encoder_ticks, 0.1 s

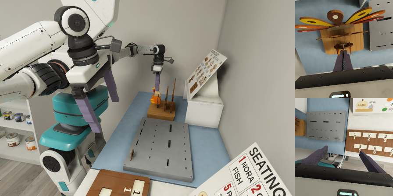R joints 133 83 -92 125 -57 102 -129, 314 -294 280, 17 25 -95, 3 -97 -25, 128. L joints 109 83 -97 122 -83 97 -137, 358 373 138, 4 0 -100, 6 -100 0, 4. Torso joints 381. Base. Camera 529 -724 531, -19 90 -39, 97 24 7
3565,2991,1002,3470,1396,3203,577,128,3288,2989,944,3436,1100,3151,487,4,381,0,0,2048

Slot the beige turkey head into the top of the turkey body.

3565,2991,1002,3470,1396,3203,577,128,3283,2991,941,3437,1095,3146,486,0,381,0,0,2048
